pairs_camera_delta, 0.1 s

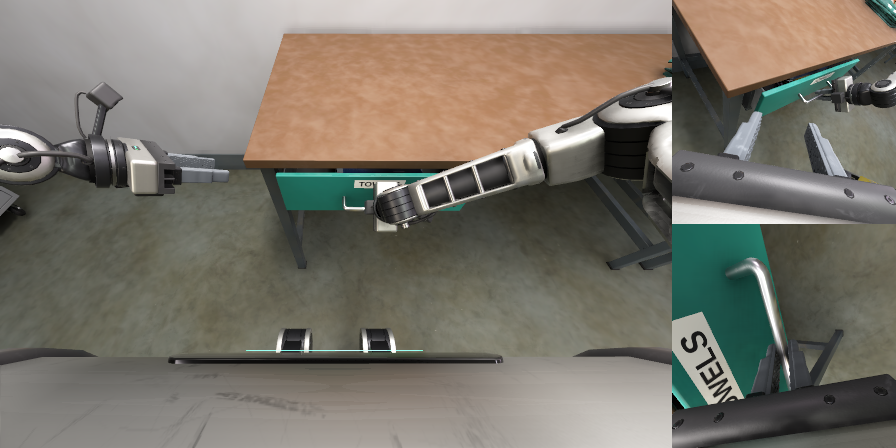R 113 -41 613, 0 -3 100, 0 100 3, 12. L -223 -99 409, 66 -11 75, 69 48 -54, 53. Base. Head 0 58. Camera 1178, 0 -53 -85

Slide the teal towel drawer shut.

R: position x=-1 y=-13 z=+3 rotation rx=+1.8 ry=-0.2 rz=+0.7 grip=-12 | L: position x=+0 y=+0 z=+1 rotation rx=-0.1 ry=-0.1 rz=+0.1 | base forward=+0 left=+0 turn_left=+0.0 | head pan=-0.1 tilt=-0.1
